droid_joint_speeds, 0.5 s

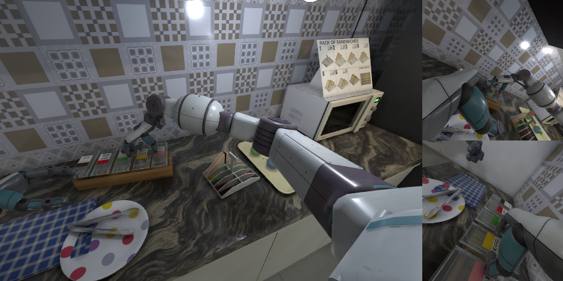R joints 91 37 -69 76 93 -65 -36, 837 -127 103, -1 -1 -100, 38 93 -1, 26, tips 24 25 134, 25 90 135, 9 54 89. L joints 41 37 -11 113 90 -58 42, 654 106 230, -19 -93 -30, -98 20 0, 82, tips 21 -6 153, 29 -109 155, 6 -109 154. Torso joints 500. Base. Head -34 35. Camera 175 -49 596, 68 -46 -57, -56 -83 0

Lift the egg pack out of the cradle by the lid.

[0.08, 0.00, 0.00, -0.02, 0.09, -0.09, 0.01, 0.91, 0.000, 0.000, 0.000, 0.000, 0.000, 0.000, 0.000, 0.000, 0.000, -0.01, 0.00, 0.00, 0.01, 0.00, 0.00, 0.00, 0.31, 0.000, 0.000, 0.000, 0.000, 0.000, 0.000, 0.000, 0.000, 0.000, 0.000, 0.000, 0.000, 0.000, 0.00, 0.00]
